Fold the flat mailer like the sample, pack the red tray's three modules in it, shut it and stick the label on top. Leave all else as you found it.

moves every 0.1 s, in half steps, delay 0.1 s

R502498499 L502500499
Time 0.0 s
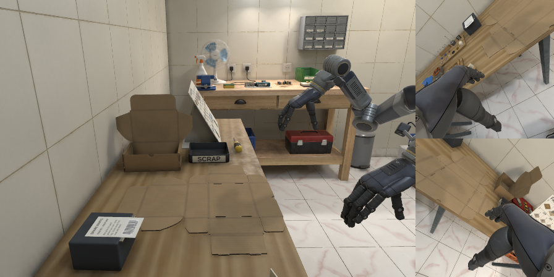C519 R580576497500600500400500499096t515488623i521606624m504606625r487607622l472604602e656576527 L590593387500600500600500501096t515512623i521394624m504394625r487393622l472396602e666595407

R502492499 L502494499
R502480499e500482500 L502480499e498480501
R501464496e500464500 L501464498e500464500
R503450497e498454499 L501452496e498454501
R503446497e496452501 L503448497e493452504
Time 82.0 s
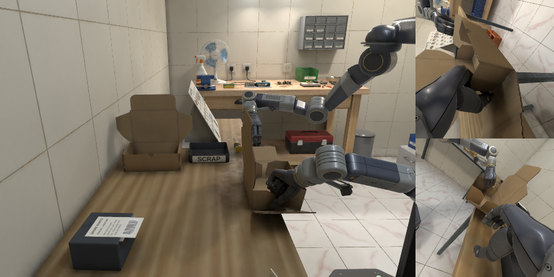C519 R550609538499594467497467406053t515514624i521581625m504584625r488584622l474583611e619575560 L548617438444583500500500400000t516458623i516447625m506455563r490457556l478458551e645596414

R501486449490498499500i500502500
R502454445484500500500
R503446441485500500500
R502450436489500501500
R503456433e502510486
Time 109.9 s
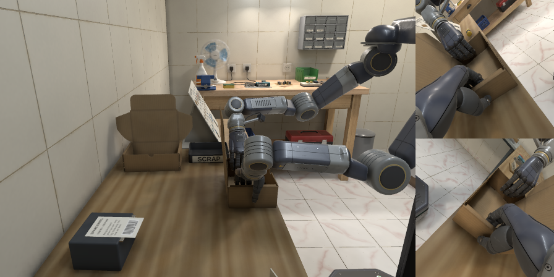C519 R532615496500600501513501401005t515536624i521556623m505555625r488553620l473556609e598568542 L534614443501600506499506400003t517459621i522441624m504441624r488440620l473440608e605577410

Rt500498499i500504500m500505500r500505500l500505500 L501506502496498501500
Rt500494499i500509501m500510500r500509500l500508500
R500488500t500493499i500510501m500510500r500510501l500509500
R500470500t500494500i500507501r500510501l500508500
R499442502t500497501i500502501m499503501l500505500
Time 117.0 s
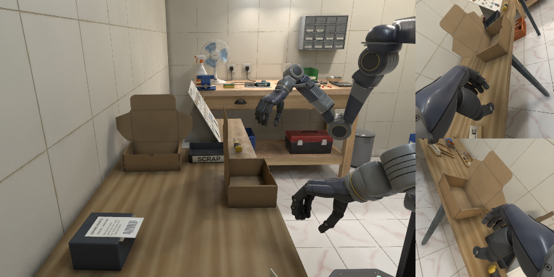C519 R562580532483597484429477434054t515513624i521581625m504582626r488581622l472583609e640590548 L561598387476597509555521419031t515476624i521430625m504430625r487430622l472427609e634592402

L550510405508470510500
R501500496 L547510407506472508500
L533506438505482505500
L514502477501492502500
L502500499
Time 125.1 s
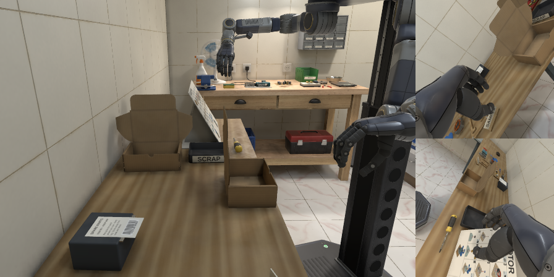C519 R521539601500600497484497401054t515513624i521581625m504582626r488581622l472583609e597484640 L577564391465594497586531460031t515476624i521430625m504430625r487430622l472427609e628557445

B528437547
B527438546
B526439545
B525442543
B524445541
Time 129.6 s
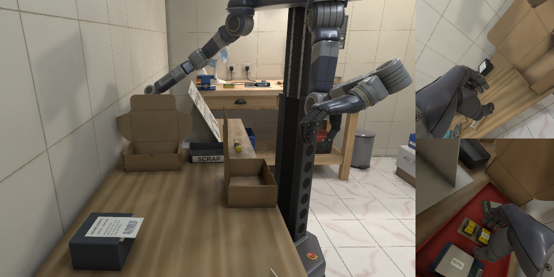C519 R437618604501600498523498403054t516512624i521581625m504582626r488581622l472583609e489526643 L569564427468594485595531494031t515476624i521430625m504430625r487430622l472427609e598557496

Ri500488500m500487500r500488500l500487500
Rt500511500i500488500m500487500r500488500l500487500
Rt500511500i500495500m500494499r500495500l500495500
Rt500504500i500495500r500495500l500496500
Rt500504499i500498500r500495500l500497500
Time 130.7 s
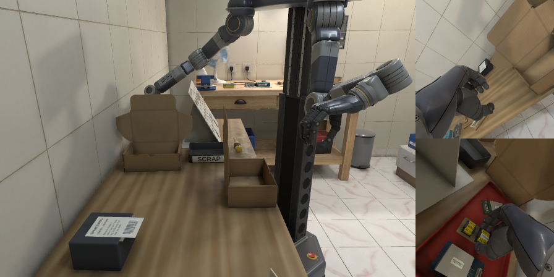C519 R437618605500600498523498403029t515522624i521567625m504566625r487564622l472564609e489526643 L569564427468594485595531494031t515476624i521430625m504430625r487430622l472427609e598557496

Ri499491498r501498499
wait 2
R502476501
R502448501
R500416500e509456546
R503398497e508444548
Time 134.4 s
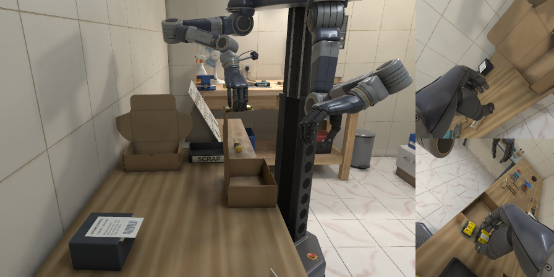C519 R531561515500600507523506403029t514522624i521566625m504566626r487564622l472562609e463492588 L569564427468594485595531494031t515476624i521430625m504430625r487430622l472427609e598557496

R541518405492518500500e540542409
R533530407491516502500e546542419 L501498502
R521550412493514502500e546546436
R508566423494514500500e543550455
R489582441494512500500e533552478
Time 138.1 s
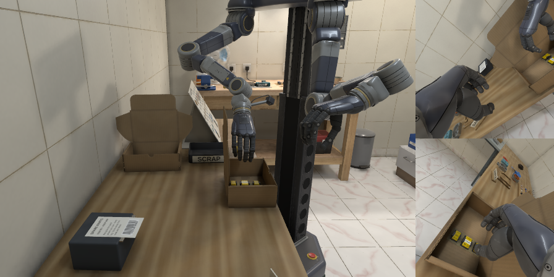C519 R533594478500600497501497400040t514518625i521572626m504572626r487571622l472569609e482518561 L570564427468594485595531494031t515476624i521430625m504430625r487430622l472427609e598557496

R515396537503488505500t500489500i500513500m500512499r500513500l500515500e470438503
R511400546502482507500e468432510
R500406554502478509500t500495500e466426520
R485418564504474509500e461424537
R471432577504474509500e458428559
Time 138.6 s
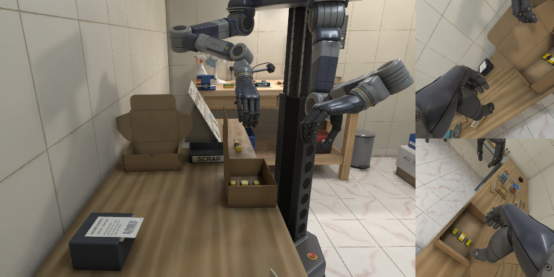C519 R535567489495600498513499401062t515508625i521586626m503585625r487585622l472588609e473501565 L570564427468594485595531494031t515476624i521430625m504430625r487430622l472427609e598557496

R457448584504474509500e456432580
R450460588504472507500e461438595
R443472591504472507500e469442610
R437480589502472507500e482438615
R435486589502474507500e493438620
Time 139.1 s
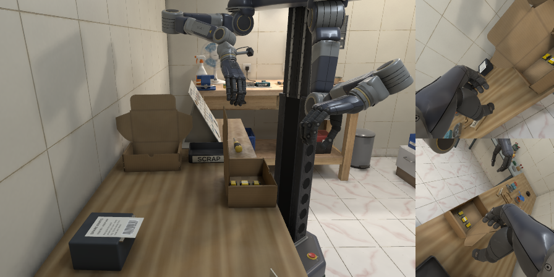C519 R522553514486599499540504409063t515508625i521586626m504586625r487586622l472588609e463483587 L570565427468594485595531494031t515476624i521430625m504430625r487430622l472427609e598557496

R434486586502474507500e505440623
R434486586500474506500e518458627
R431486583498474506500e528502638
R427486582498476508500e537530642
R425488580496476507500e548536626
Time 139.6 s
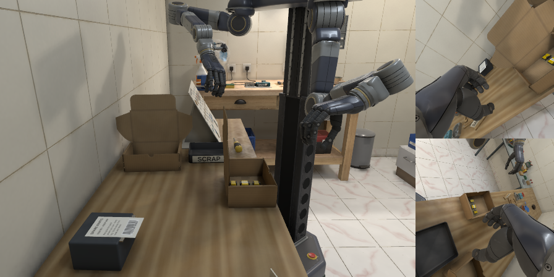C519 R503549537481598495560508421063t515508625i521586626m504586625r487586622l472588609e466472623 L570565427468594485595531494031t515476624i521430625m504430625r487430622l472427609e598557496

R422488577495474505500
R419486572495476505500
R416486567495482505500e552534569
R411488563495490503500e545524551
R408494559494496500500e537526541
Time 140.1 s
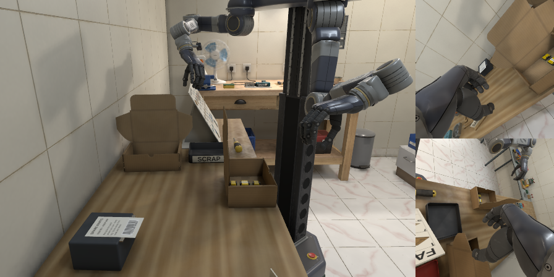C519 R481546556479597485574506433063t515508625i521586626m504586625r487586622l472588609e481483652 L570564427468594485595531494031t515476624i521430625m504430625r487430622l472427609e598557496

R409506557494500500500e526528526
R413528549494504500500e515536512
R418550543494504500500e509546504
R429570533494502500500e502554494
R440584526494502500500e497558487
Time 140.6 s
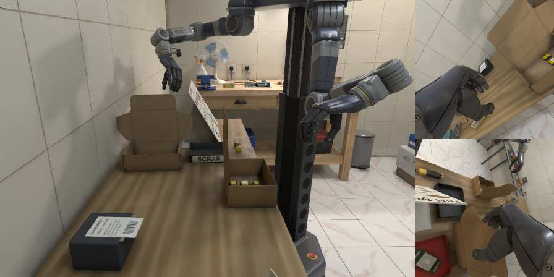C519 R457553569479595478573501432063t515508625i521586626m504586625r487586622l472588609e488492658 L569564427468594485595531494031t515476624i521430625m504430625r487430622l472427609e598557496

R447592519494504498500e495560480
R452594516494504500500e494558476
R455596513496502501500e493556471
R457596514496502501500e487554463
R458596512e484550457
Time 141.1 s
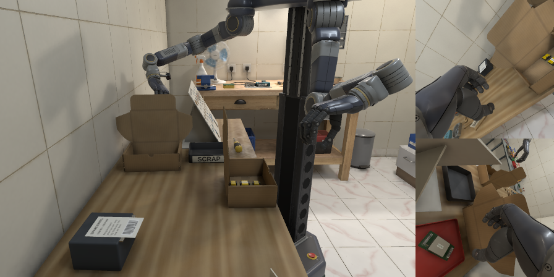C519 R443579574480594473572496430063t515508625i521586626m504586625r487586622l472588609e486509653 L569564427468594485595531494031t515476624i521430625m504430625r487430622l472427609e598557496

R460590512e484546452
R475554508e488528466
R493516504e497508489
R501498502e498498499
hold
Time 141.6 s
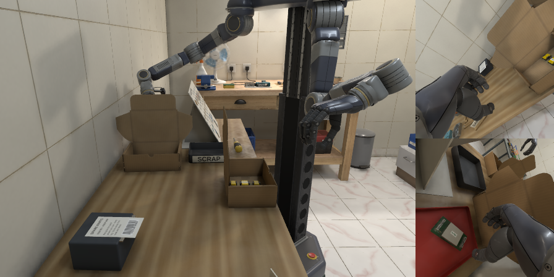C519 R436594575479594473572495430063t515508625i521586626m504586625r487586622l472588609e484518644 L569564427468594485595531494031t515476624i521430625m504430625r487430622l472427609e598557496

R504504501
R505540505
R510576511
R512588509e506542469
R508582508e499536463
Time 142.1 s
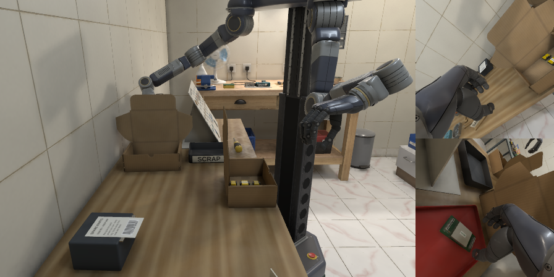C519 R437602577479594473571496430063t515508625i521586626m504586625r487586622l472588609e485523642 L569564427468594485595531494031t515476624i521430625m504430625r487430622l472427609e598557496

R505566505e496528462
R504548501500500500500
R502526501
hold
Rt501504500i500497500m500496500r500496500l500496500
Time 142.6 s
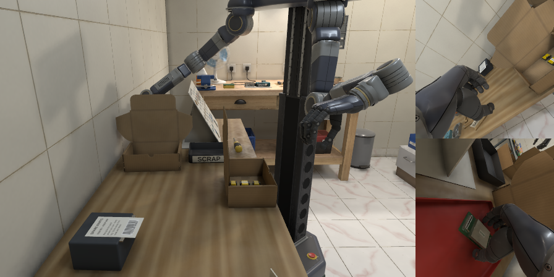C519 R438618578479594473571495430063t514508625i521586626m504586625r487586622l472588609e484529634 L569564427468594485595531494031t515476624i521430625m504430625r487430622l472427609e598557496

R502502501t501512500i500489500m500488500r500488500l500488500
Rl500488500
Rt502511500i500489500m500488500r500488500l500489500
Rt502510500i500489500m500495500r500494500l500496500
Rt502510500i500494500m500495500r500494500l500495500
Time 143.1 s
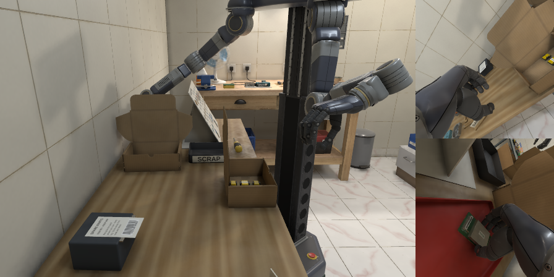C519 R437618578479594473571496430043t513517625i521576626m504574625r487574622l472575609e485529634 L569564427468594485595531494031t515476624i521430625m504430625r487430622l472427609e598557496

Rt502500500i500498500m501499500r500496500l500495500
Rt502506498i500495498m501498499
Rt502513497i500491498m501496499
Rt503518496i500490497m500495498
Ri500490498
Rt503518497i500489498m500494499r500498500l500499500
hold
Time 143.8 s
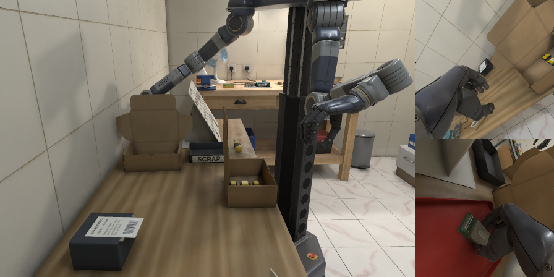C519 R437618578479594472571495430038t514519624i521573625m504571625r487566622l472568609e484529633 L569564427468594485595531494031t515476624i521430625m504430625r487430622l472427609e598557496

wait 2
R502478501
R502450501500500500500
R501418502t501514497i500489498m500496499e500462546
R504398501t501511498i500491498m500497499e499450551
R511390497t501513498i499490498e501448550
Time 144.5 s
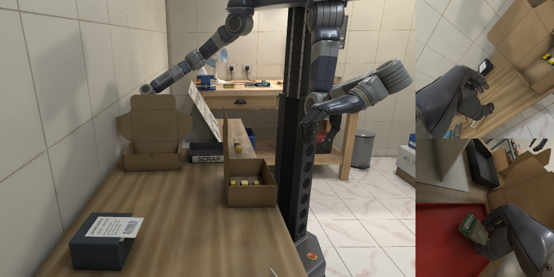C519 R437609578479594472571495430037t515519624i521573626m504570625r487565622l472568609e485525640 L569564427468594485595531494031t515476624i521430625m504430625r487430622l472427609e598557496

R518398494t501515497i499489498m500496499e507452545
R514436495t501517497i499488498
R507478498
hold
hold
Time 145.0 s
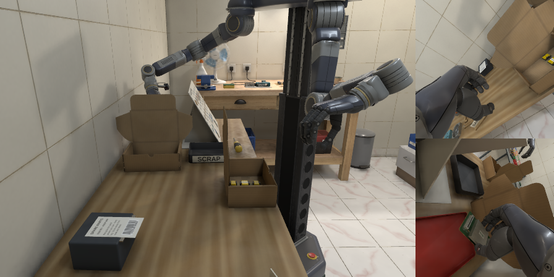C519 R440589577479594473571496430037t514519624i521573626m504570625r487565622l472568609e486515649 L570564427468594485595531494031t515476624i521430625m504430625r487430622l472427609e598557496

hold
hold
hold
R504498499
hold
hold
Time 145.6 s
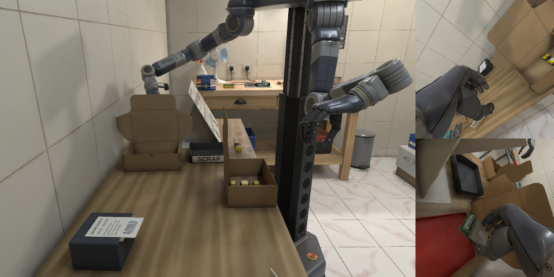C519 R440589576479594472571495430037t514520624i521574626m504570625r487565622l472568609e486516649 L569564427468594485595531494031t515476624i521430625m504430625r487430622l472427609e598557496

hold
R514454495501500502500
R525410492e508454533
R531392492501500504500e507442535
R534394488501500504500e508442531
R535394484503500505500e506444524
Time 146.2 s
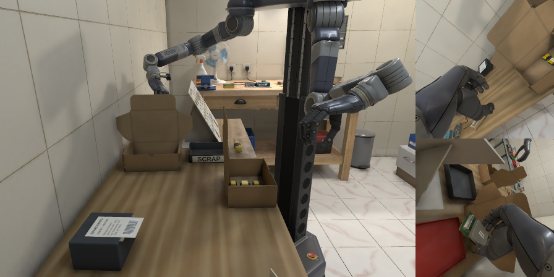C519 R444574575477594473571497430037t514520624i521574626m504570625r487565622l472568609e488507655 L569564427468594485595531494031t515476624i521430625m504430625r487430622l472427609e598557496

R538398481503500505500e504446518
R546406473503500505500e501442513
R553414462503500505500e498444508
R563428450503500505500e490452497
R572446440503500505500e481456487
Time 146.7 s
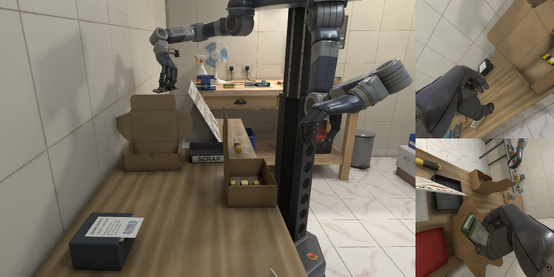C519 R454549569473593476571503430037t514520624i521574626m504570625r487565622l472568609e489492660 L569564427468594485595531494031t515476624i521430625m504430625r487430622l472427609e598557496

R578470432502500507500e470460472
R578490425502500507500e459464458
R579504421501500504500e450468446
R577512421501500504500e444466431
R577516421e441466410
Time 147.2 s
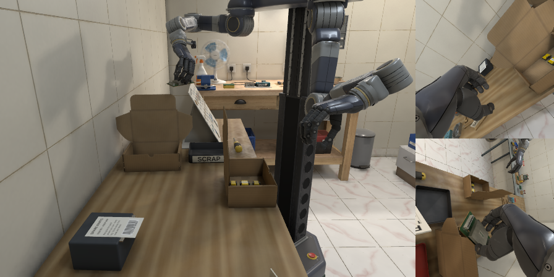C519 R473540551467592479571509430037t514520624i521574626m504570625r487565622l472568609e480480651 L569564427468594485595531494031t515476624i521430625m504430625r487430622l472427609e598557496

R575514420501500502500e442462398
R571510417e448466381
R568504414499500502500e459474373
R566498412e469482372
R568492414498502499500e482490373
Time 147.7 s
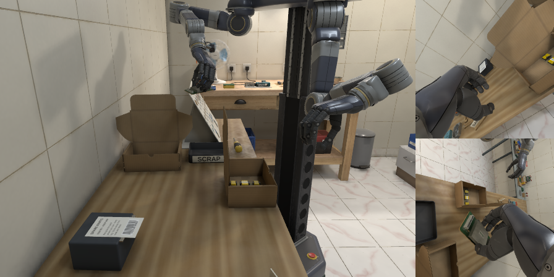C519 R494544526465592481571513431037t514520624i521574626m504570625r487565622l472568609e466470622 L569564427468594485595531494031t515476624i521430625m504430625r487430622l472427609e598557496

R567490416496510499500e493494376
R569490417494518498500e504500375
R570490415495524497500t500516497m500495498e515510374
R570490415493526496500e524518378
R567492416493526496500e532522384
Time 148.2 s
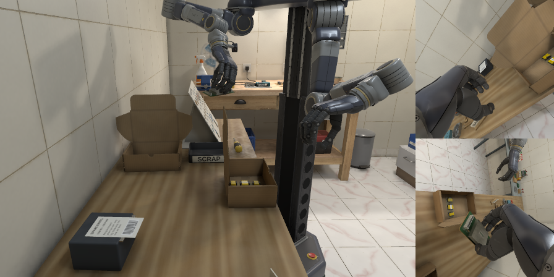C519 R512542502463591483562510423037t514520624i521574626m504570625r487565622l472568609e465469587 L570564427468594485595531494031t515476624i521430625m504430625r487430622l472427609e598557496

R567496416493526496500e544522386
R567506416493528496500e554526390
R563518417493526496500e559534400
R556534420493526494500e563546411
R546552425493526494500e563550424
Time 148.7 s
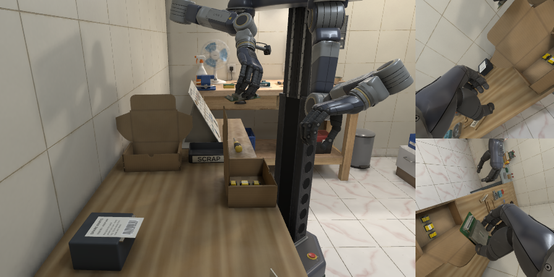C519 R530543478463592486542503409037t513520624i521573626m504570625r487565622l472568609e478476556 L570564427468594485595531494031t515476624i521430625m504430625r487430622l472427609e598557496

R530574440493526494500e557558439
R516592457495526495500e548566459
R498602475495526495500e535572476
R487606488495526495500e531572485
R480608497497524497500e526570494
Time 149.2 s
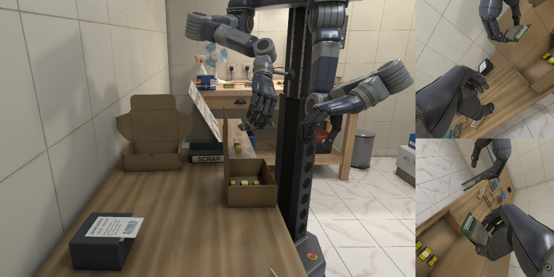C519 R537563463465593491518498402037t513520624i521573626m504570625r487565622l472568609e492492542 L570564427468594485595531494031t515476624i521430625m504430625r487430622l472427609e598557496

R480608499497520497500t503516497e528568497
R478608498499512498500e527564501
R480600499e523558506
R487560503498502499500e513536505
R497518505
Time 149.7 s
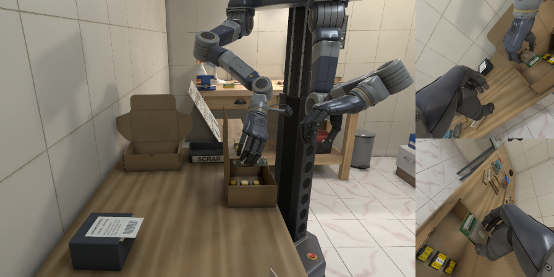C519 R532593461466594495503496400037t514519624i521573626m504570625r487565622l472568609e500509541 L570564427468594485595531494031t515476624i521430625m504430625r487430622l472427609e598557496

R499498504
Rt501511498i500491498m501496499
hold
hold
Rm500497499
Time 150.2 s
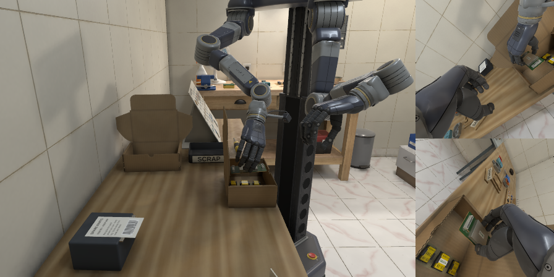C519 R531595461466594495502495400038t514519624i521573626m504570625r487565622l472568609e500511541 L570564427468594485595531494031t515476624i521430625m504430625r487430622l472427609e598557496

hold
hold
R499542504
R501584504
R503596505500498500500t501513498i499491498e545550501
R501580502t501515498i499490498m500496499e546540500
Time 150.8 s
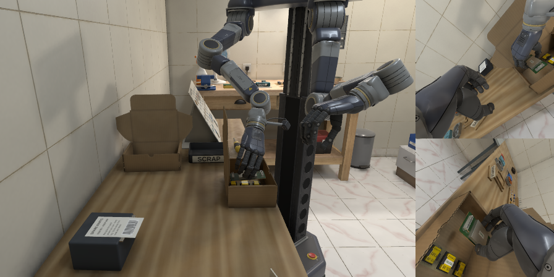C519 R531604461466594495502496400038t514519624i522573626m504570625r487565622l472568609e503517542 L570564427468594485595531494031t515476624i521430625m504430625r487430622l472427609e598557496

R499558502t501516497i499489498e537532501
R499538504t502517497
R499518504
Rt501512498i500491498m500497499
Rt501514498
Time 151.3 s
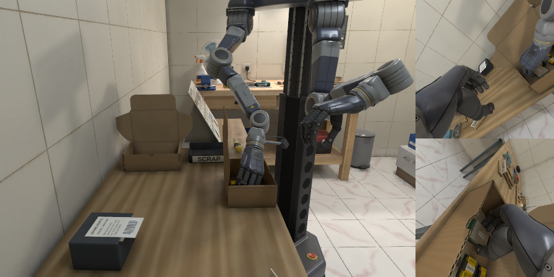C519 R531618461466594494503495400037t514519624i521573626m504570624r487565622l472568609e512524542 L570564427468594485595531494031t515476624i521430625m504430625r487430622l472427609e598557496

Rt501516497i499490498m501496500
Rt501513498i499492499m501497500
R501500504t500505499i500498499m500499500
R501498504504502499500t500499500i500501500m500501500r500501500l500501500
R501494502515506500500t500498500i500502500m500502500r500503500l500503500
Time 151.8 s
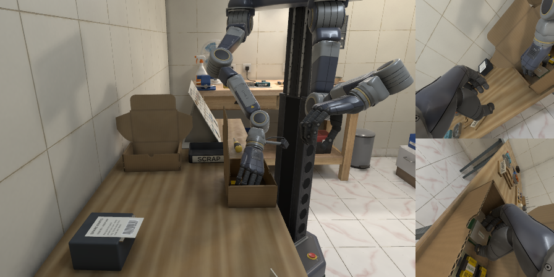C519 R531618461466594495503495400039t514518624i521573626m504570624r487565622l472568609e512524542 L570564427468594485595531494031t515476624i521430625m504430625r487430622l472427609e598557496

R501490502527510501500t500497500i500503500m500504500r500504500l500504500
R504488509533512500500t500496500i500504500m500505500r500505500l500505500
R505488520531510500500t500497500m500505500r500506500l500507500
R505492530518506501500t501499500r500507500l500508500
R501496535
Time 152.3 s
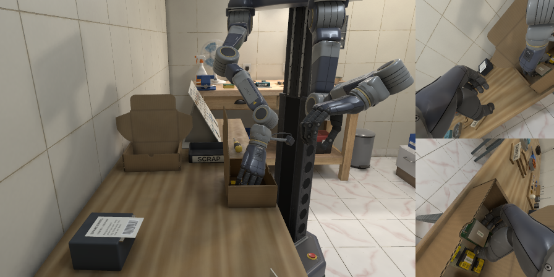C519 R532616464466592520494519402048t514514624i521578626m504576624r487572622l472575610e518522539 L570564427468594485595531494031t515476624i521430625m504430625r487430622l472427609e598557496

R499498537
R497498534e471492507
R499498535
R500498533
R500500523
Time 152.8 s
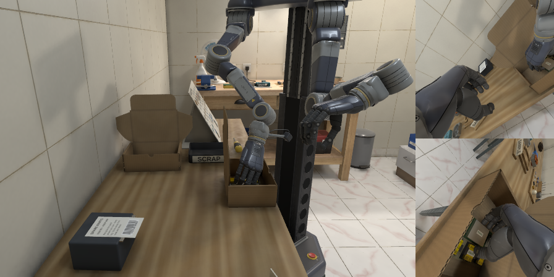C519 R532616472466592520494520402049t514514624i521579626m504576624r487576622l472579610e510520541 L569564427468594485595531494031t515476624i521430625m504430625r487430622l472427609e598557496

hold
hold
hold
R502498509
R501492513
R498466506492496500500
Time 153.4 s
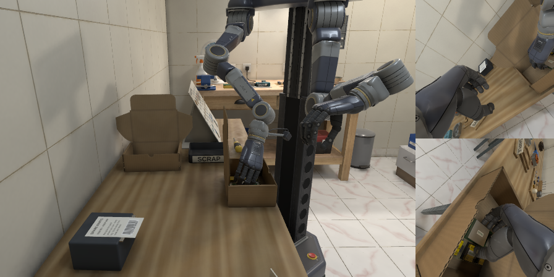C519 R532616475466592521494520402049t514514624i521579626m504576624r487576622l472579610e508520542 L570564427468594485595531494031t515476624i521430625m504430625r487430622l472427609e598557496

R499434498486494498500e458466503
R499408498t500501500m500501501r500503500l500501500e454450500
R499396502e461444498
R502390507500500500500i500499500e465442499
R505390514t500497500i500504500m500505500r500505500l500505500e466444503
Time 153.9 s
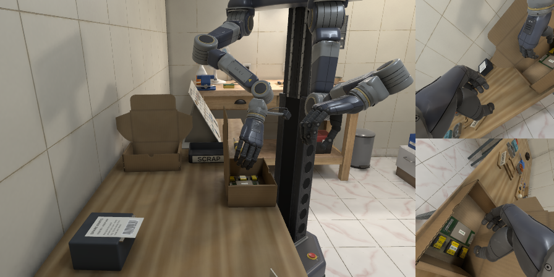C519 R532595475466593514497513401048t514515624i521579626m504577625r487578622l472580610e498511543 L570564427468594485595531494031t515476624i521430625m504430625r487430622l472427609e598557496

R508392519499498502500t500492500i500508500m500509500r500509500l501506500e470444505
R507392522l501505500e471442507
R504392524498496499500e473442509
R501394527497494497500l500503500e466444520
R491398535497494497500e461446529
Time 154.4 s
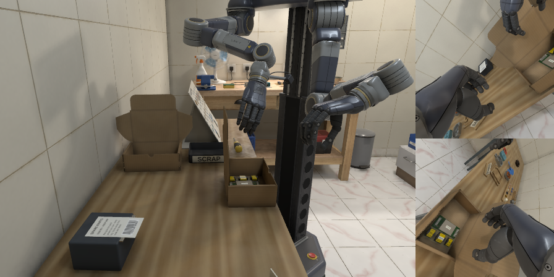C519 R533565480466593511499511401064t514507624i521586626m504586625r487587622l473587610e489495545 L570564427468594485595531494031t515476624i521430625m504430625r487430622l472427609e598557496

R476406545497492497500e451448543
R456424559497492497500e442456565
R439442569497492497500e436466585
R427466574496492499500e431478606
R421484574496492499500e438488618
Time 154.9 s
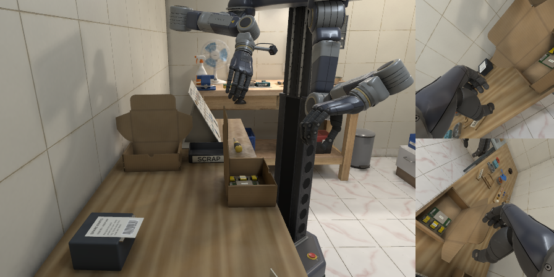C519 R522545494468595504507507401064t514507624i521586626m504586625r487587622l473589609e474482560 L570565427468594485595531494031t515476624i521430625m504430625r487430622l472427609e598557496

R419496574495492497500e450496629
R417506573497492497500e459500640
R417510573497492497500e477500643
R417510573497492497500e493496645
R418506576497494497500e508488645
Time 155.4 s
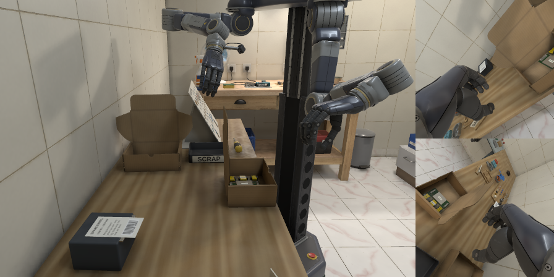C519 R500545514470595498515503401064t514507624i521586626m504586625r487587622l473589609e462480596 L570565427468594485595531494031t515476624i521430625m504430625r487430622l472427609e598557496

R418502576497496497500e522476638
R421498579499496496500
R425492582499496496500
R428484585499496496500
R432478586500496494500
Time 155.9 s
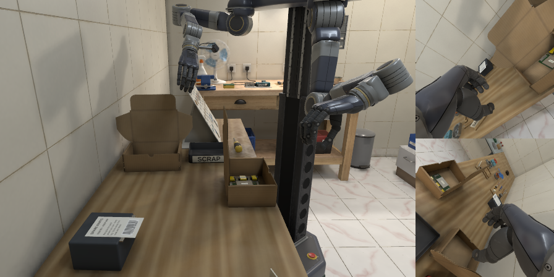C519 R481545532473596495519500402064t514507624i521586626m504586625r487587622l473589609e469473633 L569564427468594485595531494031t515476624i521430625m504430625r487430622l472427609e598557496

R438476587500498494500
R441482590500498494500
R443500591502498492500e555548566
R442522586502500492500e546548547
R442542578502500492500e533552531 Le500500500
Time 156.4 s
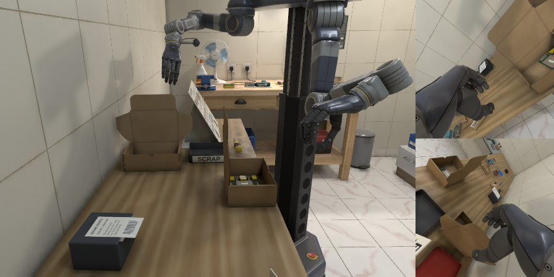C519 R462542559480598494521498402064t514507624i521586626m504586625r487587622l473589609e487478657 L570564427468594485595531494031t515476624i521430625m504430625r487430622l472427609e598557496

R446554573503502490500e524556521
R451566570503502490500e513550507
R453574568504502493500
R456572565504502493500
R459572568503502490500e502542494
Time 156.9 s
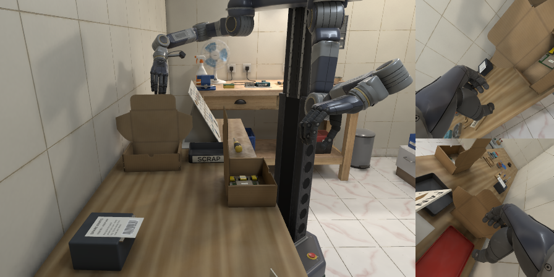C519 R447559578489599496519498402064t514507624i521586626m504586625r487587622l473589609e493492663 L569564427468594485595531494031t515476624i521430625m504430625r487430622l472427609e598557496

R463572571503504490500
R468570574502504492500
R475568580502502492500
R478564583502502492500e504530493
R483562587502502494500e502526492
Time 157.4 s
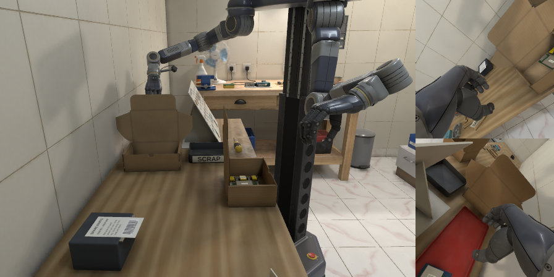C519 R439579599498600497516497401064t514507624i521586626m504586625r487587622l473589609e495505662 L569564427468594485595531494031t515476624i521430625m504430625r487430622l472427609e598557496

R489560588501500496500e502524492
R491560589
R492554585
R496532553502502501500
R500510516
